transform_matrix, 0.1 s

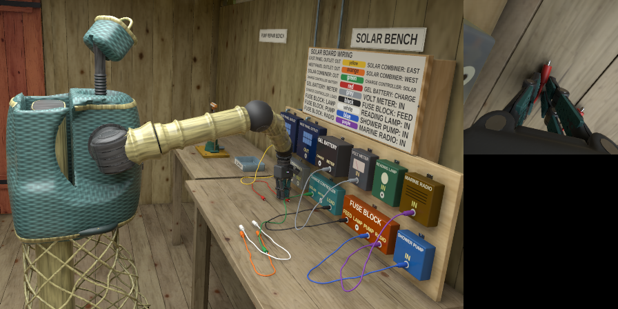R 879 49 23, 2 -9 -100, -98 -22 0, 13. Base. Camera -95 -1675 726, 36 90 -26, 93 -36 5
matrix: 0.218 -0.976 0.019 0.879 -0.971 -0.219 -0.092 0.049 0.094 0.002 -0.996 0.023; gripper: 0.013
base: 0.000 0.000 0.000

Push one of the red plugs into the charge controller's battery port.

matrix: 0.275 -0.961 0.002 0.867 -0.956 -0.274 -0.102 0.048 0.098 0.026 -0.995 0.052; gripper: 0.000
